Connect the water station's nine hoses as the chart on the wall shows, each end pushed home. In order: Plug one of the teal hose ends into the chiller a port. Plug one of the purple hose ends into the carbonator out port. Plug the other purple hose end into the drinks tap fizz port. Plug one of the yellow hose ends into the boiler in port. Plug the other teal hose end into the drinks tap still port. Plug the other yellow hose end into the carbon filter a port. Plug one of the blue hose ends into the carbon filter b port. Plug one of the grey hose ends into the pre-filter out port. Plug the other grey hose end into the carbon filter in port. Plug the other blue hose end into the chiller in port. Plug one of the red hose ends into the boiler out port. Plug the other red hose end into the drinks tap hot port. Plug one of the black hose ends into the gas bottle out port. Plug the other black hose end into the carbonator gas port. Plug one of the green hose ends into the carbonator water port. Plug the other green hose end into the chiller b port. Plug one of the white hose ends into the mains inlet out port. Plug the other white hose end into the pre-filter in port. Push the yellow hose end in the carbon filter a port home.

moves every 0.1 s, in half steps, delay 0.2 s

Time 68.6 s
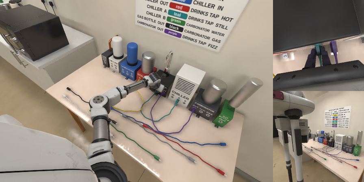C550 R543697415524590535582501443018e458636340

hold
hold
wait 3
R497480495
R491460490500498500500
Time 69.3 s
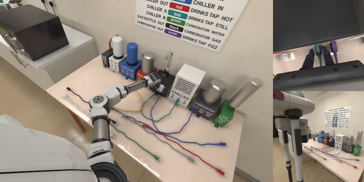C550 R543697415524590535582501443028e458636340

R471444479500482500500
R450440470500466500500
R434448462498452499500e446466485
R425462458498444499500e448470483
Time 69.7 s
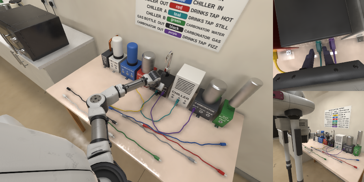C550 R540690413522590537585501447028e454633339

R422474457498440501500e454480481
R420478457498438501500e458480482
R420482455498438501500
R419484453498438501500
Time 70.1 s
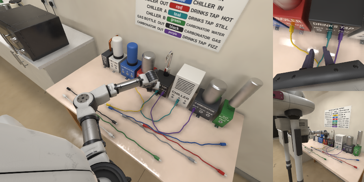C550 R525680405507590542599500483028e442627336

R419484453498438501500
R419488452498438501500e463494479
R418490450498438501500e465494478
R418490448498438501500e467492478
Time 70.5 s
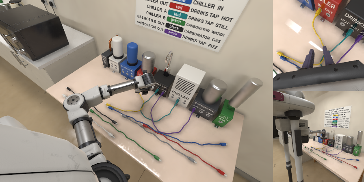C550 R508676395488590541596500528028e434625332

R417494446498438501500
R415502446498438501500e461438469
R418508448498444499500e460422465
R422510451500450500500e463442464
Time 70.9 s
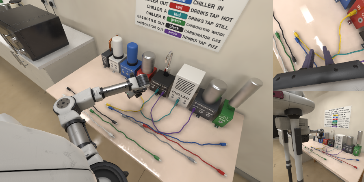C550 R491673384471590532574500567028e426624326

R442516462500464500500e472474472
R460522476498480501500
R480514489498492501500
hold
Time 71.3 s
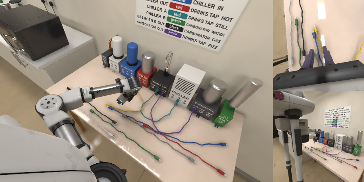C550 R475676374463590520546499589028e419612319

R499500498
hold
hold
B500505500
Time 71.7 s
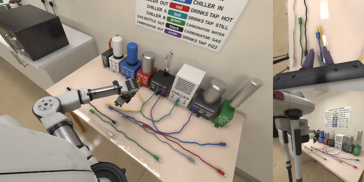C550 R473678372462591518543500590028e417613318

B500513500
B500523500
B500530500
B500534500
